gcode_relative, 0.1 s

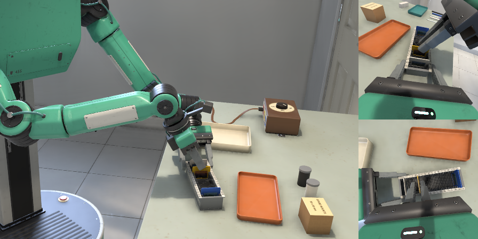R 753 92 64, 31 40 -86, 79 -61 1, 14. L 717 127 31, 68 -53 -51, -61 -79 -1, 66. Camera 1412 -768 649, -60 70 -39, 74 67 6

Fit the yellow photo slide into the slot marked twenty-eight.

T1 G91 G1 X0.4 Y-0.4 Z-4.8 A0.1 B0.1 C-0.2 S13.7
T2 G91 G1 X0.0 Y0.0 Z0.0 A0.0 B0.0 C0.0 S56.1
